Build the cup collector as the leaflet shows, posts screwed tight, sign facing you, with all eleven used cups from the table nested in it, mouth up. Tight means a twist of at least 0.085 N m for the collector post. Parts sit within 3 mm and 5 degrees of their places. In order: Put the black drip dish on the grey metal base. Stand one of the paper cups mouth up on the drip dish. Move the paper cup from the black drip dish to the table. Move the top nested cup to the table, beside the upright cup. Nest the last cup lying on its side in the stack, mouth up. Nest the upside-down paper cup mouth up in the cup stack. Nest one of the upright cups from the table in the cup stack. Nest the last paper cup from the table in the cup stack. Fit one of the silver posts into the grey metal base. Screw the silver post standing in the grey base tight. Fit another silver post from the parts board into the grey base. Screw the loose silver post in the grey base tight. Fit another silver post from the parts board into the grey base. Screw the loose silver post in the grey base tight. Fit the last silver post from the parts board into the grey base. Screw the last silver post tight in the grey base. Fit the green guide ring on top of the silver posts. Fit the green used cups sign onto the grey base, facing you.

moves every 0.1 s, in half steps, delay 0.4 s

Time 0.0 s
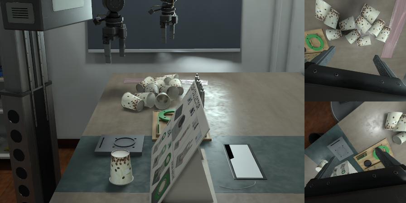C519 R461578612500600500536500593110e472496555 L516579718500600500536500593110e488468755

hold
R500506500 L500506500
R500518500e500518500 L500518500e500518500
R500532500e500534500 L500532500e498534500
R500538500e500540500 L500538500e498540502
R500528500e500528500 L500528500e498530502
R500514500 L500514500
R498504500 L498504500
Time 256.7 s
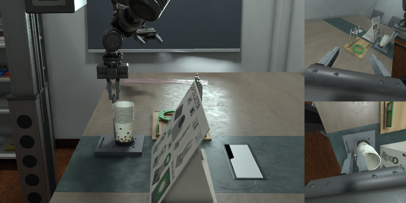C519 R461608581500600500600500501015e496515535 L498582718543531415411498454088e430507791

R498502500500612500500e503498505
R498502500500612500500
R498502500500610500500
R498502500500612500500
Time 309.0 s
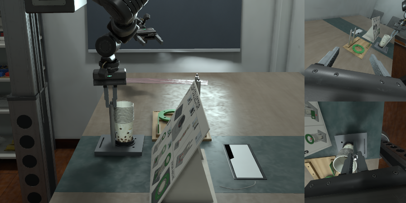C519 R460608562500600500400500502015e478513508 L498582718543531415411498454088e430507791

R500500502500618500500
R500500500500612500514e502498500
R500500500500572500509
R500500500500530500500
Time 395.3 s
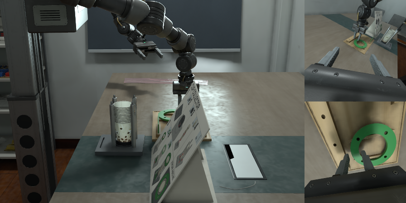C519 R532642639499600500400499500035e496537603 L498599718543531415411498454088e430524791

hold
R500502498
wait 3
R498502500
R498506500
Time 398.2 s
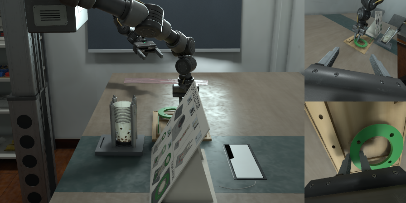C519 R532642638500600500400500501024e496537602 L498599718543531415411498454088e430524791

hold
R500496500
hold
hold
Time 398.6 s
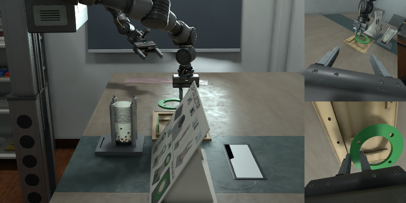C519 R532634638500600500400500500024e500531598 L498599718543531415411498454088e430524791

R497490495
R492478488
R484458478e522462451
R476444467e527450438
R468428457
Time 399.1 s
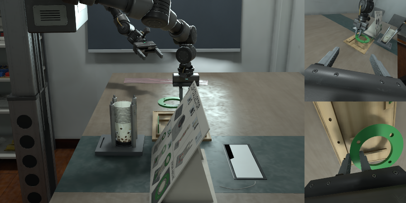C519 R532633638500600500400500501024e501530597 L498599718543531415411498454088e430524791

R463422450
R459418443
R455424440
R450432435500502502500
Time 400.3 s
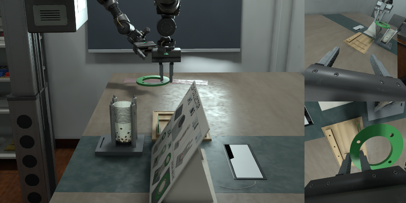C519 R507599604501600500400501501024e506504549 L498599718543531415411498454088e430524791

R436510415e463506421
R442510423e462506427
R450508435e464506436
R463506452
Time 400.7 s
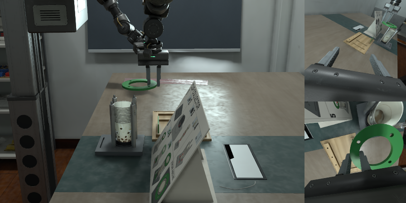C519 R496599589500600500400500501024e502504536 L498599718543531415411498454088e430524791

R477504471
R491500486
R497500495
hold
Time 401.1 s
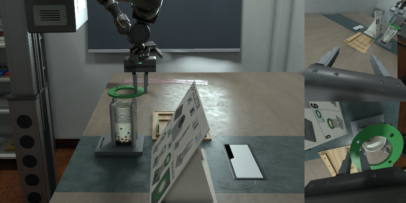C519 R485601574500600500400500501024e494506521 L498600718543531415411498454088e430524791

hold
R500506500500502500500
R500512498
R500516498500502500500
R500516498
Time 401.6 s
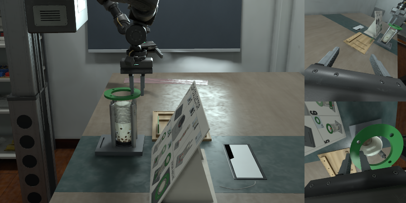C519 R483601571500600500400500501024e491507517 L498600718543531415411498454088e430524791

R500512498
R500508500
hold
hold
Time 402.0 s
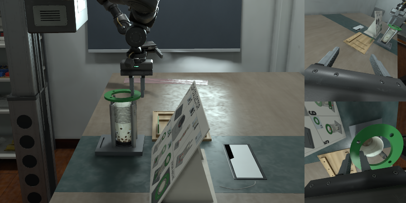C519 R483604571500600500400500503024e491509517 L498600718543531415411498454088e430524791

hold
hold
hold
hold
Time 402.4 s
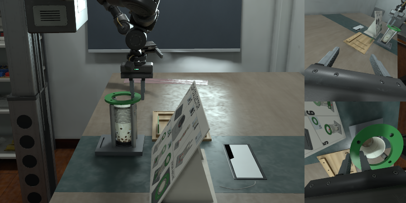C519 R483605571500600500400500503024e491510517 L498600718543531415411498454088e430524791

hold
R498504502
R498508502
R498510502
R498510502500500500516
R500508502
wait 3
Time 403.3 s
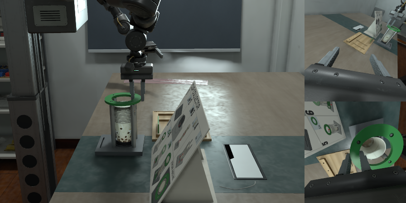C519 R483606571500600500400500503024e491511517 L498599718543531415411498454088e430524791

hold
hold
hold
hold
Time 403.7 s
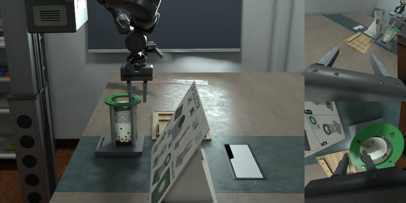C519 R483607571500600500400500503040e491512517 L498599718543531415411498454088e430524791

R500498498
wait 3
R500494500 L500500488500502500497
R500486500 L501502474502504500496
R499474494 L502506449504506501500
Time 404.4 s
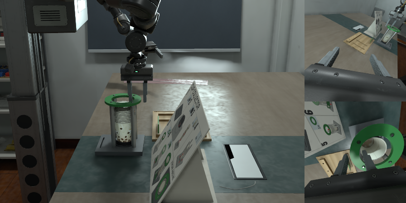C519 R483607571500600500400500503040e491512517 L498599718543531415411498454088e430524791

R497468485 L502510431505508503497
R495462466 L503512407505512503500
R493462443 L503512396508512502497
R490468418e429466416 L504514391510514502500
R487474402 L504518391509514504497
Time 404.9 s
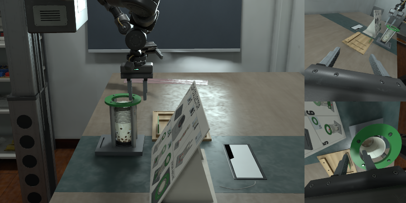C519 R483604571500600500400500503040e491510517 L498600713541533415410499456084e432525790

R485480393 L504522391507514504500
R486482391 L502526392508514502497e574534446
R487482391 L503530395510514502500e576532440
R487484391 L505532397510514502497e573534433
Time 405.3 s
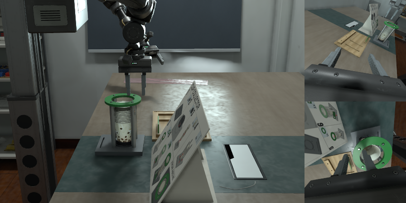C519 R481596558500600500400500503040e477502500 L499603691532538413406499465075e446532783

R488488389 L505536397508512502500e568536426
R486490389 L503538396508512502497
R484490389 L502540398508514500500
R486492391 L502542398510514500497
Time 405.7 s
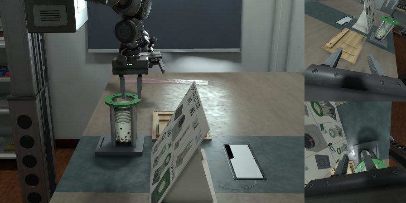C519 R479593536500600500400500503040e451501484 L500609669522544413403499475069e461539771

R488494400 L504546401510514500500
R489496414 L504548403508512502497
R492496437 L503550405508514502500
R496498460 L503552407508514500497
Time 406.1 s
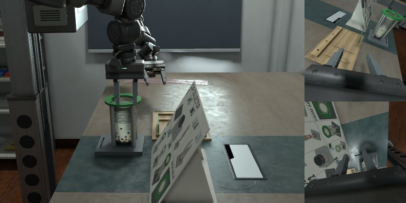C519 R476590513500600500400500503040e429503478 L501617648514548414401500484063e474547754

L505548417508512500500
R499500494 L503542427508510500497
L503530447506506499500
L501520467504504499497
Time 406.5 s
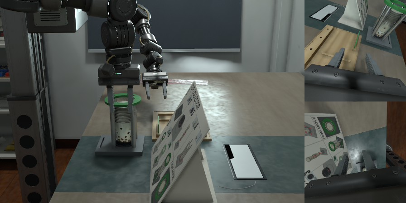C519 R474590499500600501400500503040e421505477 L501626630506553415400499493060e480552738

L498510487
L498502498500500500497
hold
L500500500500500500497
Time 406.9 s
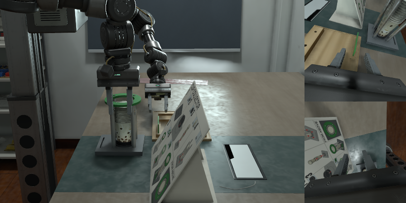C519 R474590496500600500400500503040e420505477 L502635614500557418400500500051e484557718

hold
L500500500500500500497
hold
L500498502500500500497
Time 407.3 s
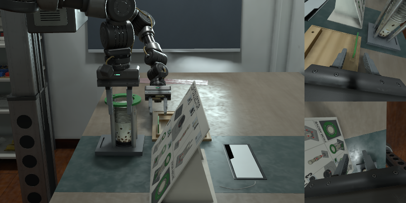C519 R474590496500600500400500503040e420505477 L502635613499557418400500501048e484557718

hold
L500500500500500500497
hold
L500500500500500500497
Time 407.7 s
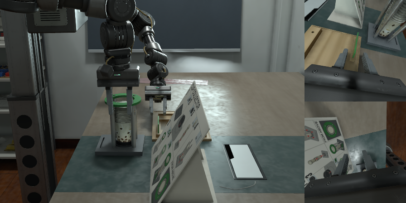C519 R474590496500600500400500503040e420505477 L502635613499557418400500501039e484557718

hold
L500500500500500500497
L500500500
L500500500500500500497
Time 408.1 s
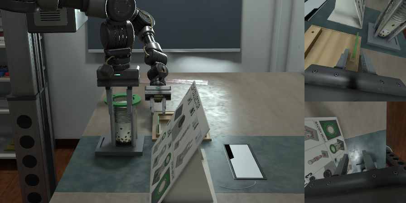C519 R474590496500600500400500503040e420505477 L502635613499557418400500501033e484557718

hold
L500500500500500500497
hold
L500500500500500500496
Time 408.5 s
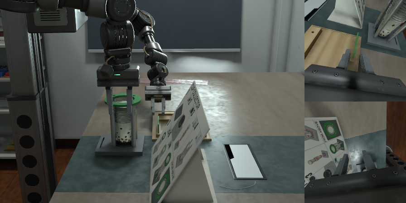C519 R474590496500600500400500503040e420505477 L502635613499557418400500501030e484557718

L499504496
L500510490
L499516484
L502520480500502500500
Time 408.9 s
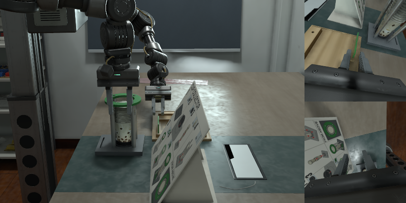C519 R474590496500600500400500503040e420505477 L502635613499557418400500501024e484557718

L500522478
L500520482
L499516485
L499510494
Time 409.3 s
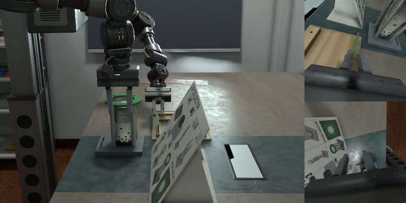C519 R474590496500600500400500503040e420505477 L502637611499557418400500501020e483558715

hold
L500500500
L500498500500500500480
hold
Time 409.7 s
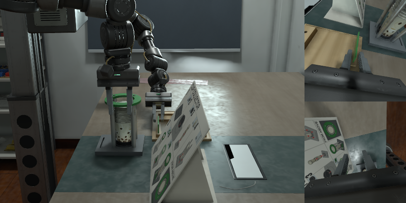C519 R474590496500600500400500503040e420505477 L502642607498557418400500502020e482561709

hold
hold
hold
hold
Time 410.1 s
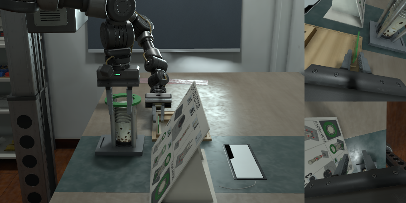C519 R474590496500600500400500503040e420505477 L502642607498557418400500502009e482561709

L502496500
L500490500
L500480500
L500474500
L500470500
L500470502
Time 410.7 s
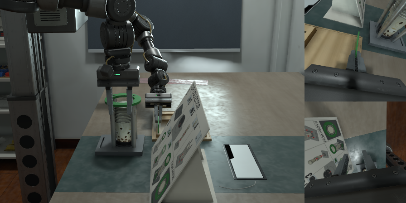C519 R474590496500600500400500503040e420505477 L502642607498558418400500502003e482561709

L500476502
L500484500
hold
hold
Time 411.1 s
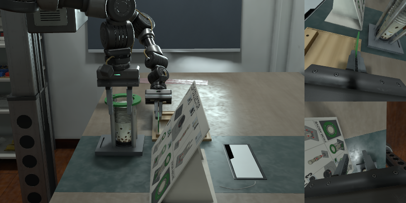C519 R474590496500600500400500503040e420505477 L502637607498558418400500502003e484558711

L500498500
hold
hold
L490500500
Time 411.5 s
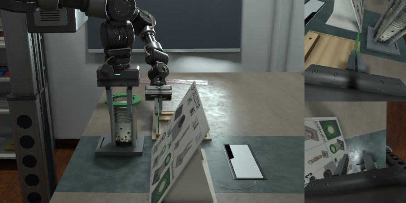C519 R474590496500600500400500503040e420505477 L502633607498558418400500502003e485557713

L474500499
L449500498
L429500498
L411500498e484516519
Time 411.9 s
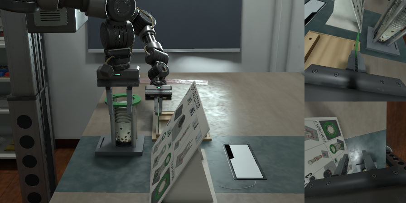C519 R474590496500600500400500503040e420505477 L502633607498558418400500502003e485557713

L400500500
L394502501500502500500
L394504501
L397504493
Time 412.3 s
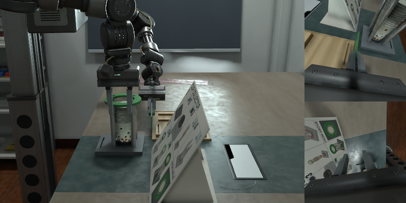C519 R474590496500600500400500503040e420505477 L493633607498558418400500502003e483559715

L401508484
L411508466
L421510445
R500500500 L439510426
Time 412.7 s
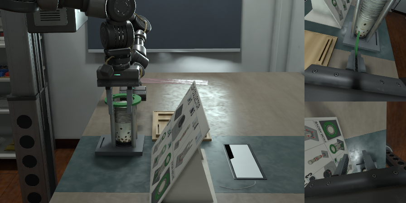C519 R474590496500600500400500503040e420505477 L472634607498558418400500502003e478564719

L458512416
L477510414
L489508424
L497504442
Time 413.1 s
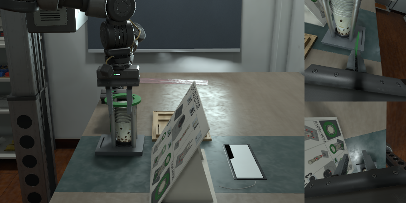C519 R474590496500600500400500503040e420505477 L453636598498558418400500503003e470574711

L499502463
L499500484
hold
L500500500
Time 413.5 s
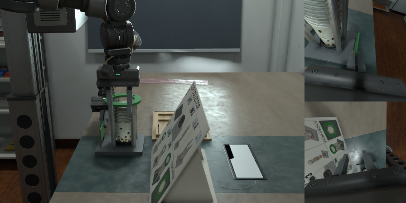C519 R474590496500600500400500503040e420505477 L448638582498558418400500503003e466577696

hold
hold
L502502500500502500500
L502506500
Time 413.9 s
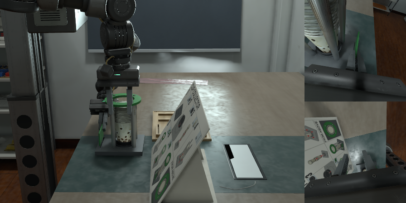C519 R474590496500600500400500503040e420505477 L448638578498558418400500503003e466577694

L502510500
L502512500
L502510500
hold
L500502500
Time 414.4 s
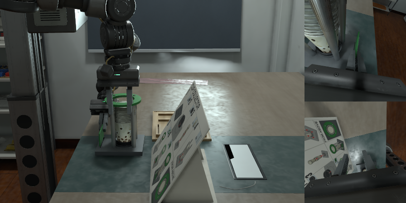C519 R474590496500600500400500503040e420505477 L448638578497558418400500503003e466577693

hold
hold
hold
L500504500
